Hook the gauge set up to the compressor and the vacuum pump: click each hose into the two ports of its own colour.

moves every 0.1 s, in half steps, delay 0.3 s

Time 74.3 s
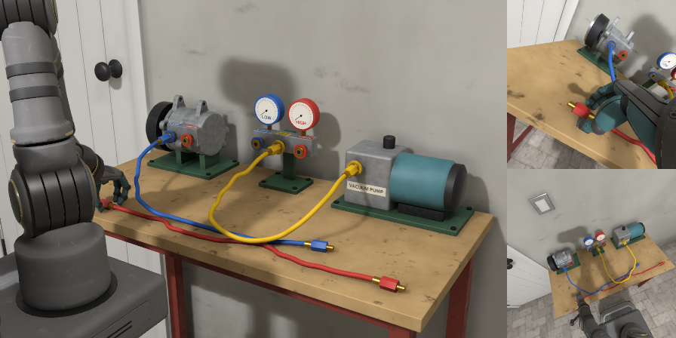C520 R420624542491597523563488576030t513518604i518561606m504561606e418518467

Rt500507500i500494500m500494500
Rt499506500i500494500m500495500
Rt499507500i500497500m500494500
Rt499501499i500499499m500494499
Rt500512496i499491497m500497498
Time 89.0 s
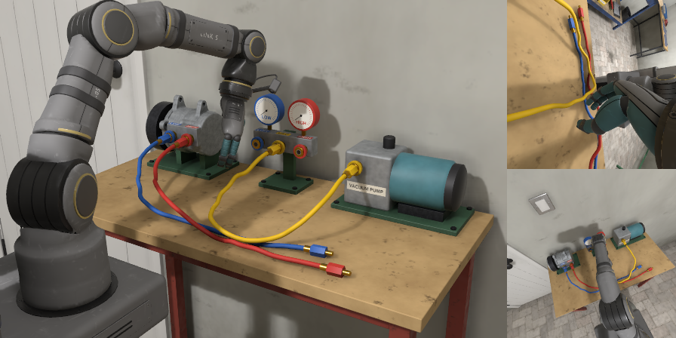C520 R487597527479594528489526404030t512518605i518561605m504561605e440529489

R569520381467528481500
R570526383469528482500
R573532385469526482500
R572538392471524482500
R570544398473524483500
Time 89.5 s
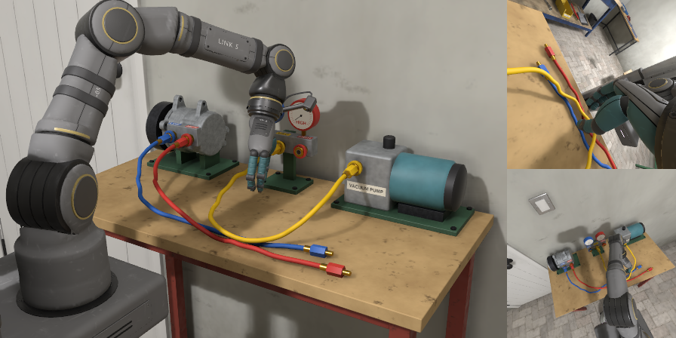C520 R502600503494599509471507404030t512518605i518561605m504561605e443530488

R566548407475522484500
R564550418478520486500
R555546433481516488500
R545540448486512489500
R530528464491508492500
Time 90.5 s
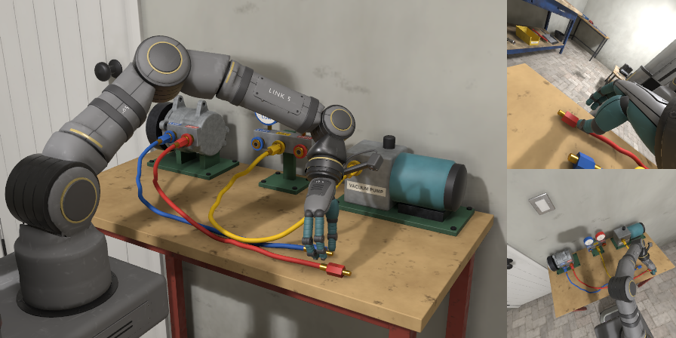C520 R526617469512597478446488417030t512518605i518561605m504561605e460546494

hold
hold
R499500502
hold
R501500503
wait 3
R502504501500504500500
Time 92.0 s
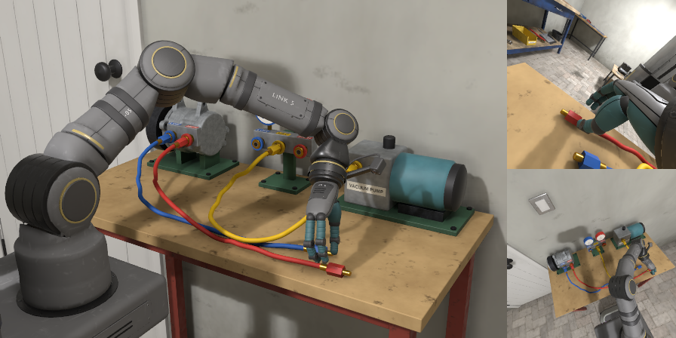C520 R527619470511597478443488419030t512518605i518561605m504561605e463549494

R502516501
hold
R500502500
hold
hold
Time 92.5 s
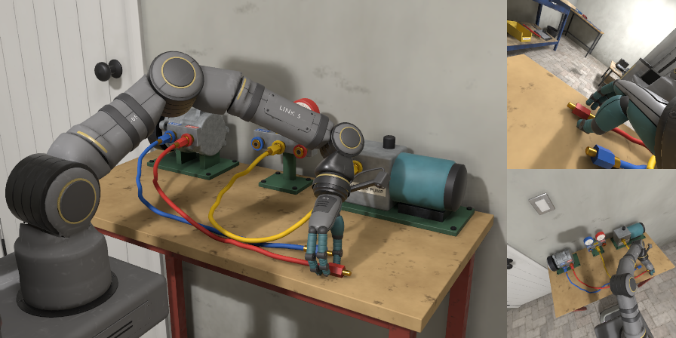C520 R527624470510597477440488421030t512518604i518561605m504561605e465552494

R500502500t500505500i500495500m500495500
hold
R500504500i500495500m500495500
Rt500505500i500495500m500495500
Ri500495500m500495500
Rt500505500i500495500m500495500
Rt500505500i500499500m500495500
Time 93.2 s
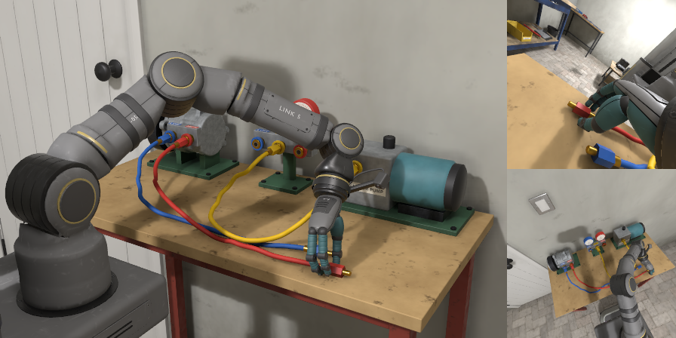C520 R527624470511597478440488421022t513521605i518556605m504557605e465552494

Rt499500500m500495500
Rt500503499i500497499m500499499
Rt501519493i499486495m500495497
Rt504534484i499477490m500490494
Rt506542475i499471485m500486493
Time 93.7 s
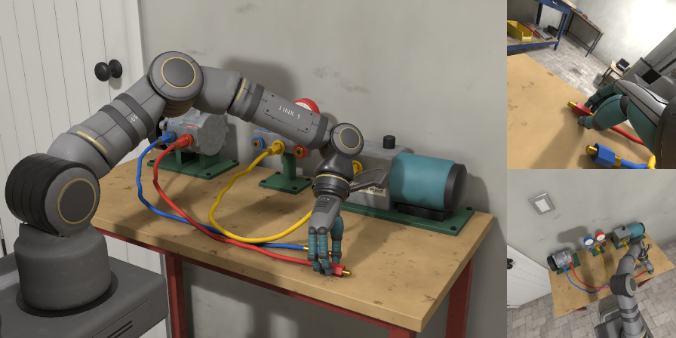C520 R527624470511597478440488421016t513523605i518553606m504551606e465552494

Rt505540477m501486493
Rt505538477i499471484
Rt505538477
hold
hold
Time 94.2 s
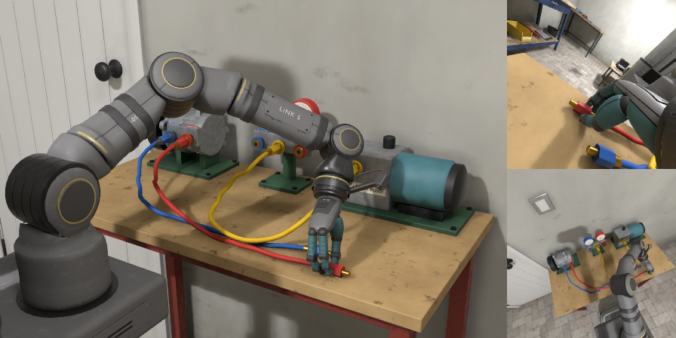C520 R527625470510597477440488421010t513528603i517552605m503550605e465552495

hold
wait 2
R498494499t504536479i498473486m498487493
R495484497t504534482i498475488m498488494
R480466494t503530485i498477490m498489495
R464446493501498498500t502524490i499482493m499492496
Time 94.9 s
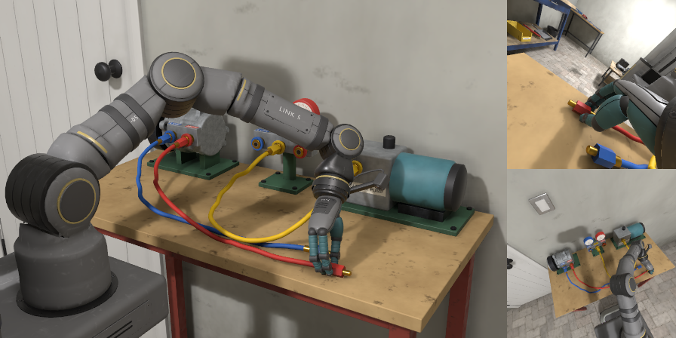C520 R527625470510597477440488421011t514528604i518552605m506550605e465552495

R451424502504492498500t502521491i499483493
R448408514507484497500t502521492m500492496
R461394539511474498500t502522491
R477388559515466495500t502525489i498481492m500491495
R488388578518458495500t503528487i498480491m500490495
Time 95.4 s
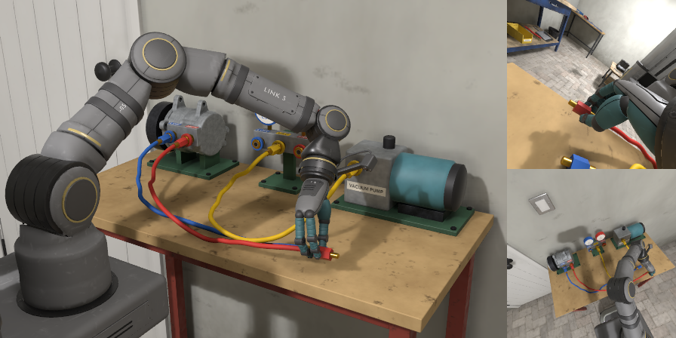C520 R521614470512597479443490419011t514527604i519552606m504551605e458544494

R493394588518454495500t503529487i499479491
R493414604518448497500
R488438616519442500500i503478491
R482466629518438502500t502528487
R479484636518434505500
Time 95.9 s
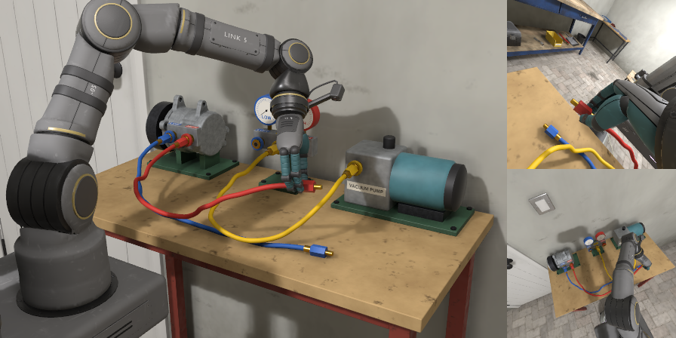C520 R516589488520598498472504404011t514528604i513552605m502549605e441527485

R478496642518432505500
R478502642518432505500t501528487
R483512631517434504500
R491526618514436504500
R507544597511440505500
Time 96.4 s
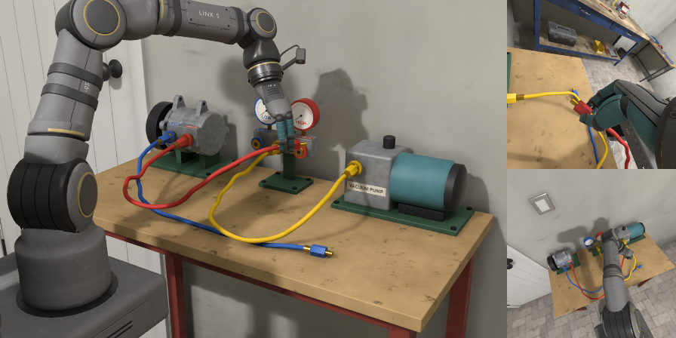C520 R511584518513597520522517404011t513528604i516553606m503550605e436526485

R520560577508444505500
R525568557505452503500
R528568542503458502500t501527487m501489495
R523554527503470499500
R517536518502480501500
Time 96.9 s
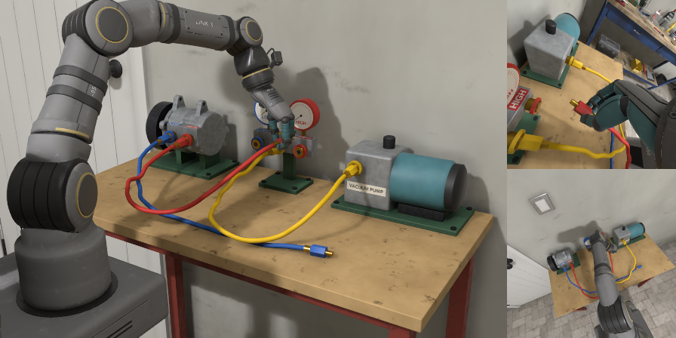C520 R511593539499596529558524422011t512528604i516553606m503550605e438529489

R509518508502490501500
Rt502524489i501480491m502490495
Rt501519493i501483494m502492496
Ri500484494
Rt504521492i498484494
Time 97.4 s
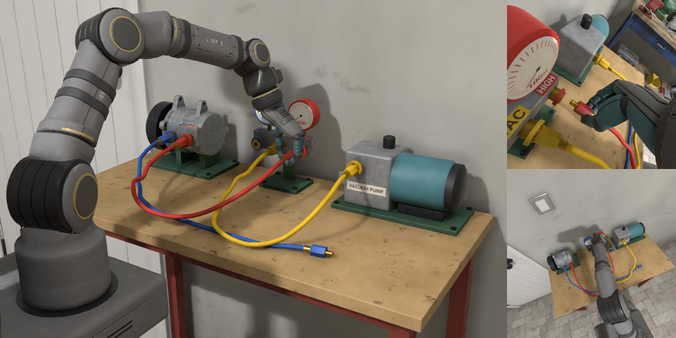C520 R514602544493595530571526435011t511528604i516552606m502551605e441533493

Ri498484494m499491496
hold
hold
R501500498
hold
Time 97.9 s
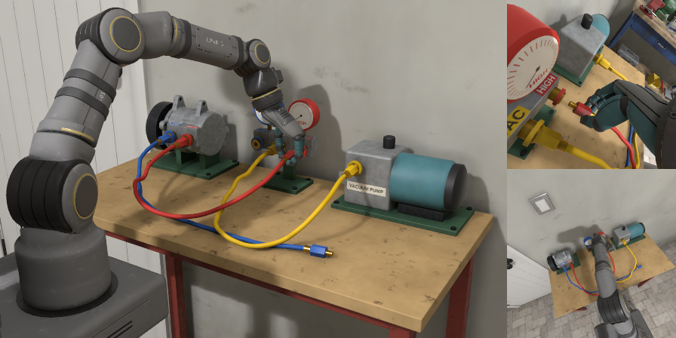C520 R514602544493595530571526435012t511527604i518551606m504551605e442533493

hold
R501498498
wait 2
R502500501
R503500502t502522492
R506502506
R506502509
R507502512
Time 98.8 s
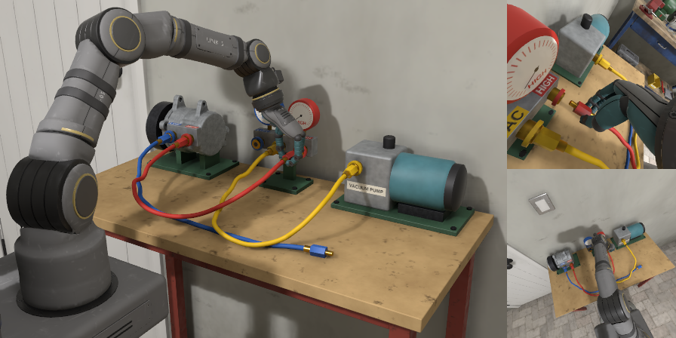C520 R515602544493595530571526435012t512527604i517552606m503550605e442533493

R509500513
R509498513499500502500t501522492m501492497
R509498513496498502500
R510496511492496505500
R510496511491496506500
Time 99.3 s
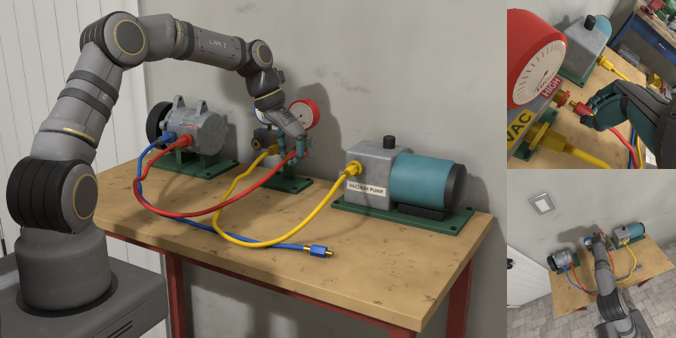C520 R516603547493595530571526435012t511527604i517552606m503550605e443536495

R508494510491496506500t502524490i500481492m500490495
R505494510494496506500t504526489i500479491m500489495
R504496509t505529487i499478490m500487494
R503498507499498502500t505528487
Ri500477490
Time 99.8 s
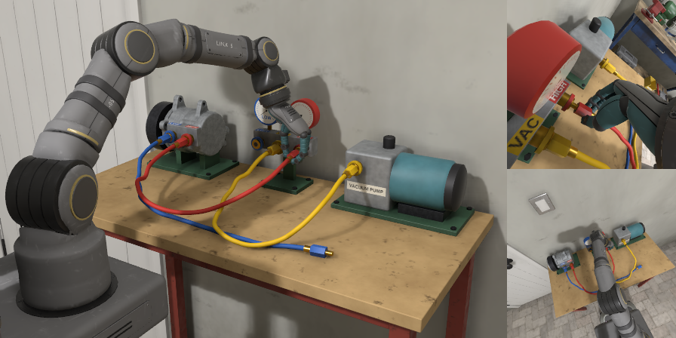C520 R517602548488596524572525435011t509528604i518552606m503552606e447540497

R501498506i497479490
hold
Rt507532483i497476488m502485492
R502498511t508538478i496472485m502483491
R502496515t509538477i496471484m502482490
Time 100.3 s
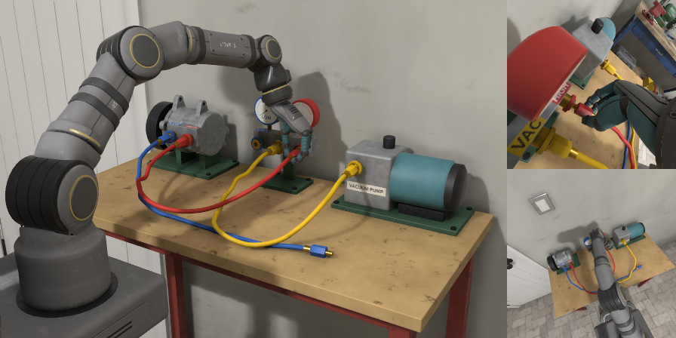C520 R518602548487597522572525435011t509528604i520551606m502552606e448541498

R503496521
R501494524i498470483
R501494524
R503496525
R502496530t510538476m505484492
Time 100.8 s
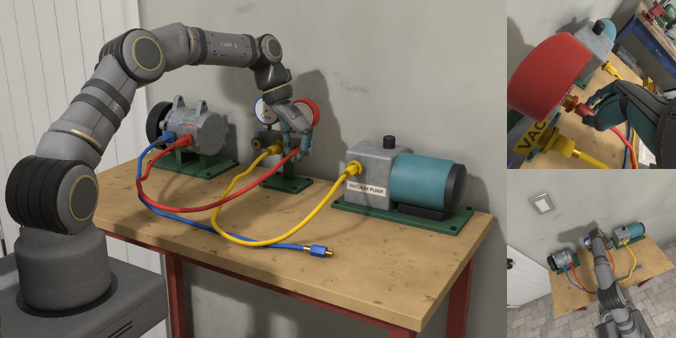C520 R518601549487597522572524435010t508529604i518551606m499551606e448542498

R504494531
R502496530
hold
R500494514
R501496506
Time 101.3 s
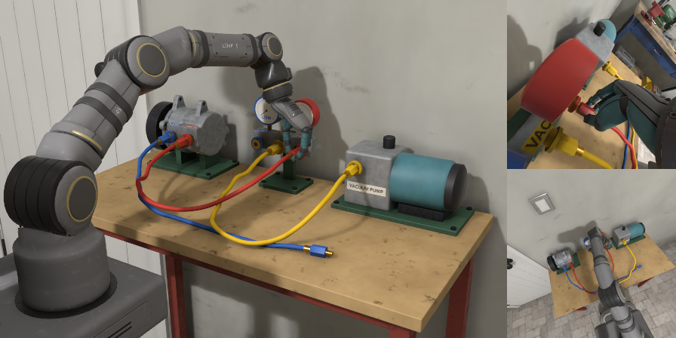C520 R518601551487597521571524434010t508532602i517555606m500554607e450545500

R501498498
R502500494
R503500492
R503500492
hold
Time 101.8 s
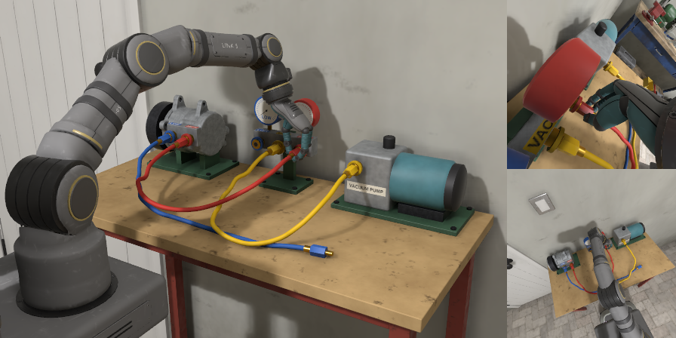C520 R518602551487597522572525435010t509532602i518554606m501554607e449544499

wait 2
Rt504520491i499483494m501491496
Rt500501500i500501500m500500501
Rt500499500m500501500
Rt500499500i499502500m500502500
Rt500499499i500502500m500502499
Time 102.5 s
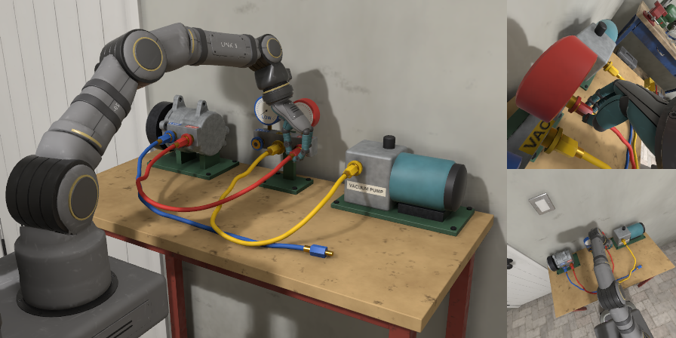C520 R518602550487596523572525435011t510530603i519553606m502553607e449543499

Rt500499499i500503499m500503499
Rt501493500i500506499m500507499
R501500498t502490501m501507499
Rt503491501m501504499
Rt502496501
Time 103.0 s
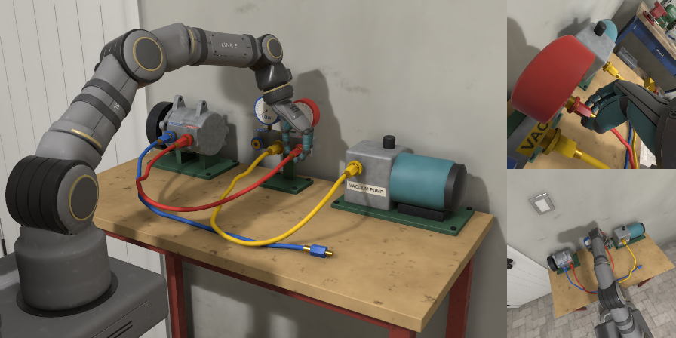C520 R518602550487597523572525435020t510525603i518557606m502557606e449542498

R501498498
R499496497m501500500
R498488496i500499500
R495478492500502500500
R496468481498506499500
R496462462497514498500
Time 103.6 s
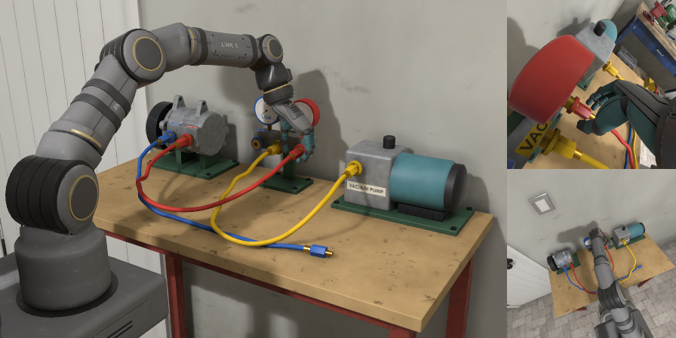C520 R518601549487597523572525435031t512517604i518561605m503561605e448542498

R500466436492526497500
R505478411489540498500
R510490392486552496500
R513498380483560494500
R515504372481564493500
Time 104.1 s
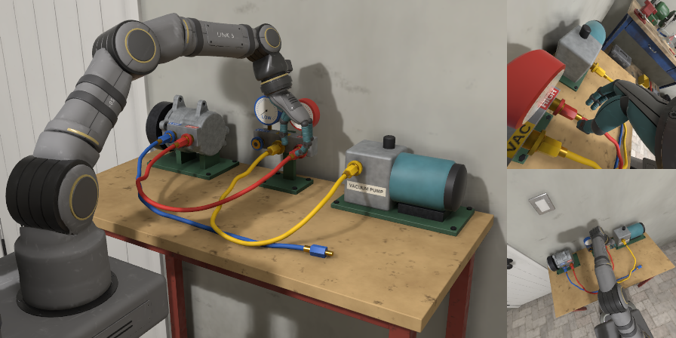C520 R518595542491597521565522427030t512518604i518560605m504561605e446537495

R516508368480564490500
R514512367480564490500
R513518368479562489500
R513528373479562489500
R513540380479562489500
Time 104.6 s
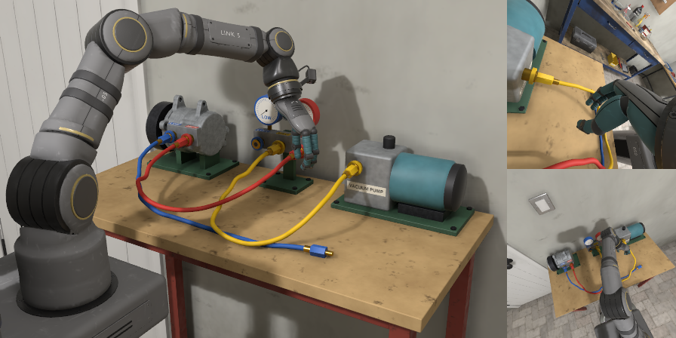C520 R521595517502599512531511405030t512518604i518560605m504561605e445534492

R511554391480560490500
R507566407482558491500
R504570427485550490500
R503568447488540492500
R502556463492528495500
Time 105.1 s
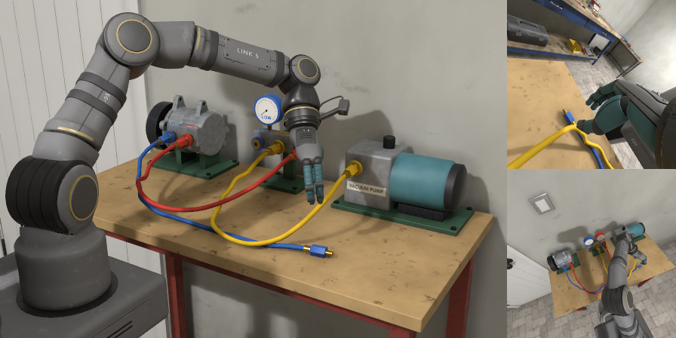C520 R524602489512599493484495401030t512518604i518560605m504561605e449537493

R500540478495520497500
R500522488
R500510496498504499500
hold
hold
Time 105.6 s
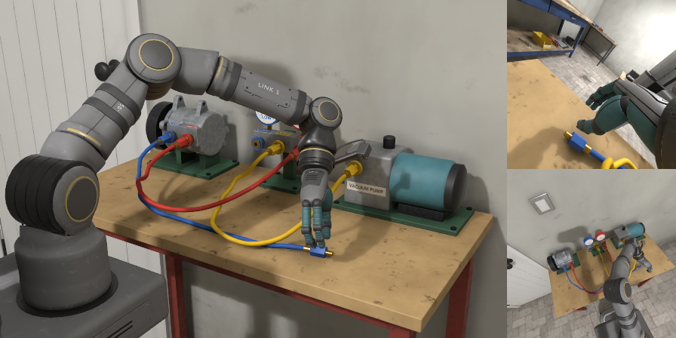C520 R525616476514597480454488412030t512518604i518560605m504561605e456546497

hold
R501500506500502500500
R502502511
R505506522499504502500
R507510530499506502500
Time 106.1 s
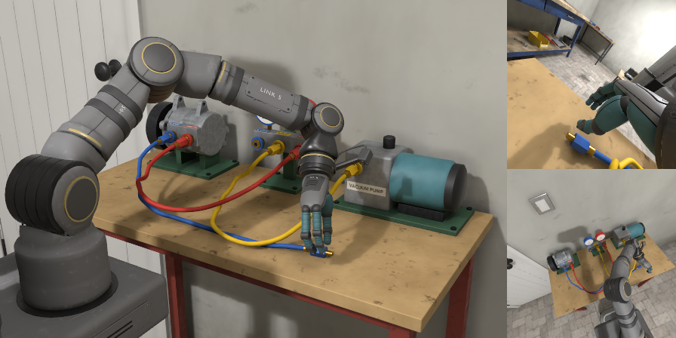C520 R525617476514597479454488412030t512518604i518560605m504561605e457546497

R506516535500508500500
R503522533500508500500
R497526527
R490526520500504500500
R486522515
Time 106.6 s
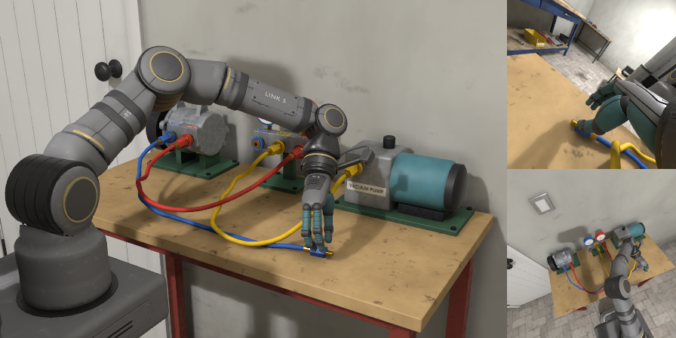C520 R526620482513597478449487415030t512518604i518560605m504561605e460552498

R484516511
R486510507
R490506505
R493502503
Rt500501500
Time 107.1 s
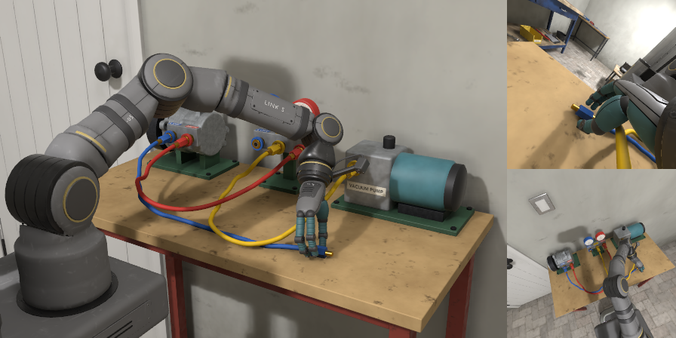C520 R523624486512597478448487416030t512518604i518560605m504561605e459553500

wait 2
R500502500t499502500i500497500m500497500
R500504500t499504500i500495500m500495500
Ri500494500m500495500
Rt499505500i500494500m500495500
Ri500494500m500495500
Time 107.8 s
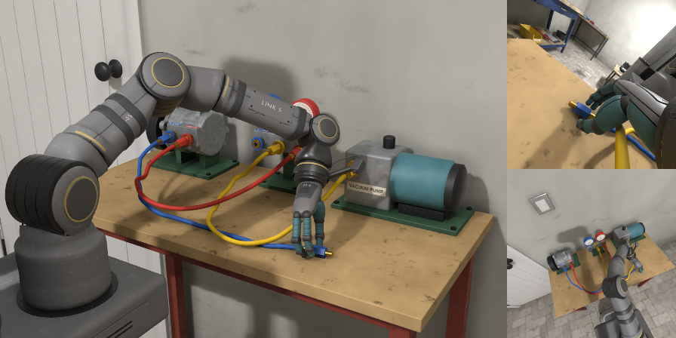C520 R522624486512597478448488416028t513518604i518559605m504560605e458553500

Rt499505500i500494500m500495500
Rt499505500i500498500m500494500
Rt499500500m500494500
Ri500500499m500494499
Rt500509498i499492498m500497499
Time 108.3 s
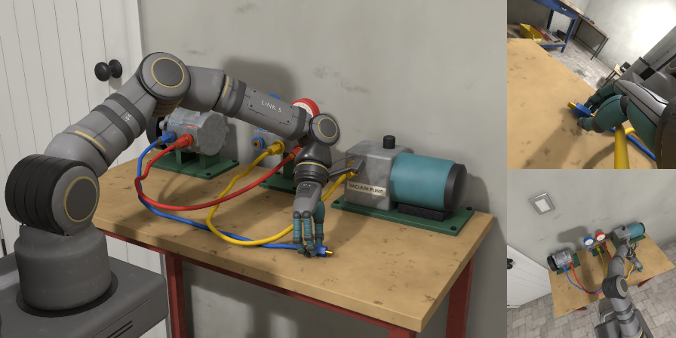C520 R522624486512597478448488416018t513521605i518552606m504552606e458553500

Rt502527491i499482493m500493496
Rt504540480i498473487m500488493
Rt505543475i498471484m501486492
Rt506542475m501486492
R499500497t505539478i498472485
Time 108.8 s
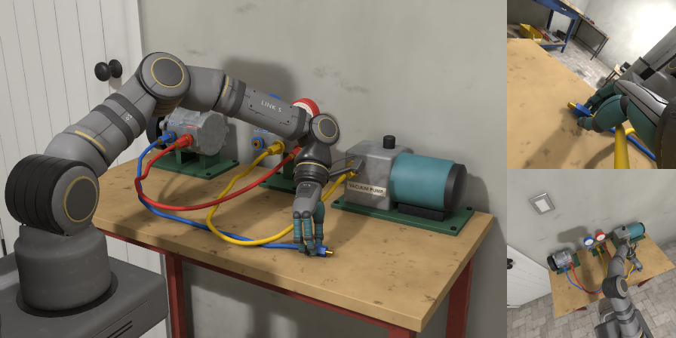C520 R522624486512597478448488416014t513522605i518550606m504548606e458553500

R500496496t504536482i498474487m497487494
R500490493500502500500t504534483i498475488
R492480479500506500500t503529488i498479491m497489496
R482470462500508500500t503526490i499480492m500490495
R461460449500508500500t502525490m501490495
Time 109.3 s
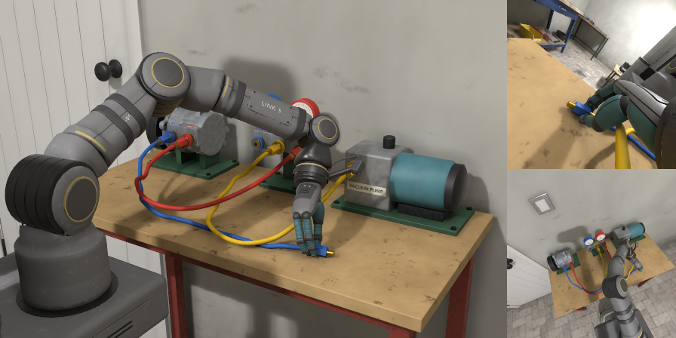C520 R522624486512597478448487416011t513526604i518550606m505548605e458553500

R441450448
R430436469501496498500t502527490
R427422499503484499500t502529488i503477491m501490495
R441410536503472499500t502532485i503476489m501489494
R457400563503464499500t502533485i502475488m500488494
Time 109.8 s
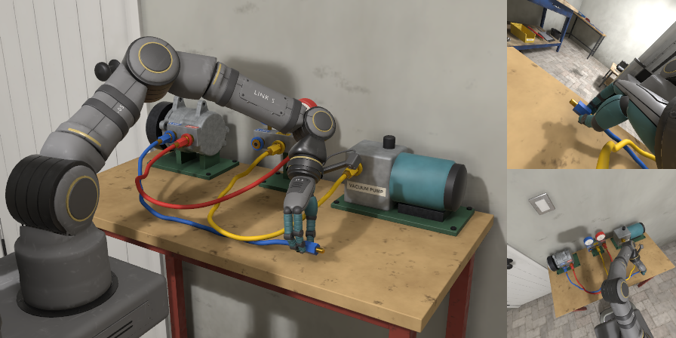C520 R516618478512597478444488418011t514525604i513550606m503547606e453545498

R471396583503460499500
R477398595504458500500t503533485
R478414602504454500500i498475488
R474432611504452500500
R467458622504450500500
